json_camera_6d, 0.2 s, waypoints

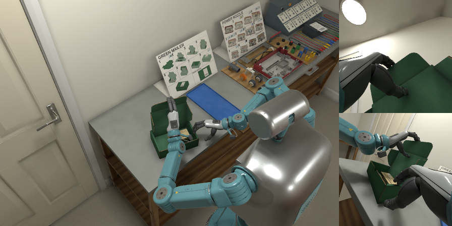R 170 120 1549, -53 65 55, -82 -56 -12, 61, tips 15 9 125, 21 84 125, 4 87 125. L 6 -37 1470, -21 -67 71, 4 72 69, 73, tips 16 -5 125, 21 -95 124, 4 -91 125. Base. Camera 1336, 0 -64 -76
{"right": {"position": [0.170, 0.120, 1.549], "rotation": [-0.228, 0.513, -0.828, -0.820, -0.560, -0.121], "gripper": 0.061, "thumb": [0.015, 0.009, 0.125], "index": [0.021, 0.084, 0.125], "middle": [0.004, 0.087, 0.125]}, "left": {"position": [0.006, -0.037, 1.470], "rotation": [0.978, -0.171, 0.123, 0.038, 0.720, 0.693], "gripper": 0.073, "thumb": [0.016, -0.005, 0.125], "index": [0.021, -0.095, 0.124], "middle": [0.004, -0.091, 0.125]}, "base": [0.000, 0.000, 0.000]}

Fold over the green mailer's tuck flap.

{"right": {"position": [0.169, 0.126, 1.556], "rotation": [-0.238, 0.503, -0.831, -0.833, -0.546, -0.092], "gripper": 0.058, "thumb": [0.015, 0.009, 0.125], "index": [0.021, 0.084, 0.125], "middle": [0.003, 0.080, 0.126]}, "left": {"position": [0.014, -0.010, 1.472], "rotation": [0.979, -0.156, 0.133, 0.005, 0.666, 0.746], "gripper": 0.079, "thumb": [0.015, 0.003, 0.124], "index": [0.021, -0.094, 0.125], "middle": [0.004, -0.093, 0.125]}, "base": [0.000, 0.000, 0.000]}
